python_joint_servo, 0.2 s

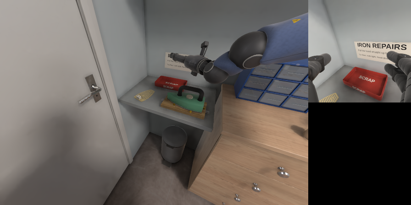R joints 133 33 -120 134 -29 -56 -107, 771 35 1122, 90 41 -12, 38 -90 -23, 117, tips 0 -73 177, 15 67 178, -15 67 178. Torso joints 473. Base. Camera 138 21 1301, 75 23 -62, 28 -96 0
arm.servo_j([2.322, 0.575, -2.100, 2.336, -0.507, -0.982, -1.872])
arm.gripper.move(0.117)
arm.move_thumb(0.000, -0.073, 0.177)
arm.move_index(0.015, 0.067, 0.178)
arm.move_middle(-0.015, 0.067, 0.178)
torso.move(0.473)
base.move(0.000, 0.000, 0.000)

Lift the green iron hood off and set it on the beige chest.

arm.servo_j([2.308, 0.593, -2.005, 2.323, -0.702, -0.846, -1.487])
arm.gripper.move(0.100)
arm.move_thumb(0.000, -0.066, 0.177)
arm.move_index(0.015, 0.055, 0.178)
arm.move_middle(-0.015, 0.055, 0.178)
